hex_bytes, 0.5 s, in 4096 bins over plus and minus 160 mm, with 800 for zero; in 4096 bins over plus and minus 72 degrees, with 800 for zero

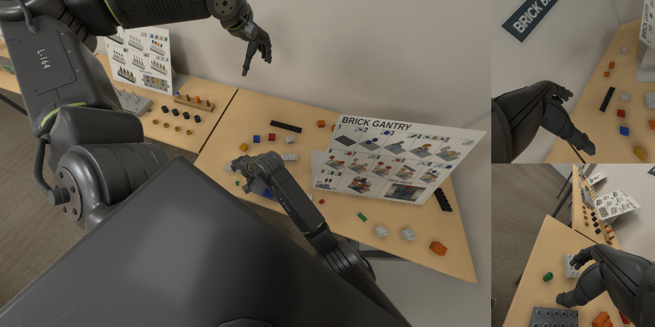R -14 574 271, 1 100 0, -71 1 71, 54, tips 13 6 105, 20 72 105, 6 73 105, -9 34 55, -18 33 50. L 34 283 489, 0 100 0, -74 0 -68, 81, tips 13 10 103, 18 -89 104, 3 -90 105, -11 -90 102, -24 -88 86. Base. Camera 1418, 0 87 49, 100 0 0

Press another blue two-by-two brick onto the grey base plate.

7DE80E80F8028048005318008008008008008008008008008008008008008008007EF7D08187FC802800000800800800800800800800800800800800800800800800815807800
